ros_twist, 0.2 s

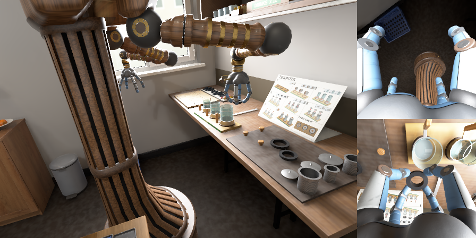R 670 -119 170, 0 -1 -100, 83 55 -1, 56, tips 0 -36 178, 39 0 178, 0 39 178, -37 0 178. L 267 687 209, 0 0 -100, 100 7 0, 195, tips 0 110 179, 110 0 179, 0 -110 179, -110 0 179. Base. Camera -200 -908 570, 45 80 -39, 84 -52 -12

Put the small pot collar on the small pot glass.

right_twist: {linear: {x: -0.005, y: 0.235, z: 0.046}, angular: {x: 0.00, y: 0.00, z: 0.00}}
right_gripper: {position: 0.041}
right_thumb: {thumb_x: 0.000, thumb_y: 0.000, thumb_z: 0.000}
right_index: {index_x: 0.000, index_y: 0.000, index_z: 0.000}
right_middle: {middle_x: 0.000, middle_y: 0.000, middle_z: 0.000}
right_ring: {ring_x: 0.000, ring_y: 0.000, ring_z: 0.000}
left_twist: {linear: {x: 0.000, y: 0.002, z: -0.001}, angular: {x: 0.00, y: 0.00, z: 0.00}}
left_gripper: {position: 0.195}
left_thumb: {thumb_x: 0.000, thumb_y: 0.000, thumb_z: 0.000}
left_index: {index_x: 0.000, index_y: 0.000, index_z: 0.000}
left_middle: {middle_x: 0.000, middle_y: 0.000, middle_z: 0.000}
left_ring: {ring_x: 0.000, ring_y: 0.000, ring_z: 0.000}
cmd_vel: {linear: {x: 0.000, y: 0.000}, angular: {z: 0.00}}
